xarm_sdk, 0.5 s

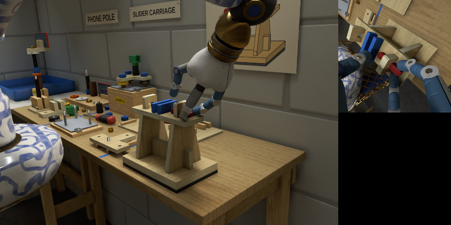R 428 -240 162, -5 60 -80, 5 -80 -60, 39, tips 0 -52 146, 13 6 146, -15 7 146. Base. Camera 35 -722 331, 56 78 -27, 81 -59 -5
arm.set_servo_cartesian([428.0, -239.9, 162.3, -143.0, 0.8, 4.1])
arm.set_gripper_position(234)
arm.move_thumb(0.0, -52.2, 146.4)
arm.move_index(12.9, 5.9, 146.1)
arm.move_middle(-14.5, 7.1, 146.0)
base.move(0.0, 0.0, 0.0)

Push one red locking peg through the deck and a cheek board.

arm.set_servo_cartesian([428.7, -239.7, 169.9, -142.9, 0.7, 4.0])
arm.set_gripper_position(278)
arm.move_index(15.7, 9.2, 146.5)
arm.move_middle(-16.6, 15.8, 147.6)
